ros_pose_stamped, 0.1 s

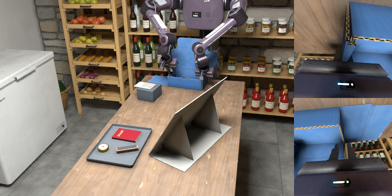R 425 -121 914, -52 3 -86, -2 -100 -2, 25. L 403 105 865, -51 1 -86, -2 -100 0, 9. Base. Camera 2254 529 1694, -81 -38 -45, -39 92 -6
right_pose: {position: {x: 0.4251, y: -0.1211, z: 0.9135}, orientation: {x: -0.963, y: 0.010, z: 0.268, w: 0.012}}
right_gripper: {position: 0.0254}
left_pose: {position: {x: 0.4030, y: 0.1054, z: 0.8650}, orientation: {x: -0.964, y: 0.008, z: 0.267, w: 0.004}}
left_gripper: {position: 0.0091}
base: {forward: 0.0000, left: 0.0000, turn_left: 0.000}

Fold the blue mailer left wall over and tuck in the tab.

right_pose: {position: {x: 0.4372, y: -0.1452, z: 0.9461}, orientation: {x: -0.968, y: -0.002, z: 0.242, w: 0.068}}
left_pose: {position: {x: 0.4011, y: 0.1066, z: 0.8629}, orientation: {x: -0.961, y: 0.006, z: 0.276, w: 0.004}}
left_gripper: {position: 0.0046}
base: {forward: -0.0002, left: 0.0000, turn_left: 0.000}
